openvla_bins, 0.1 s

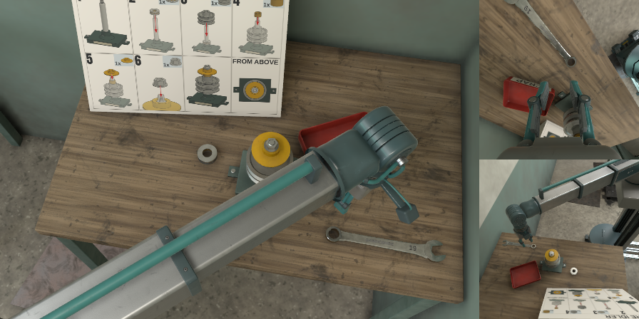R 202 68 942, 0 42 91, -76 59 -27, 38. Base. Camera 1008, 0 -42 -91

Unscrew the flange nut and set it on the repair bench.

120 121 125 128 134 142 102 128 128 128
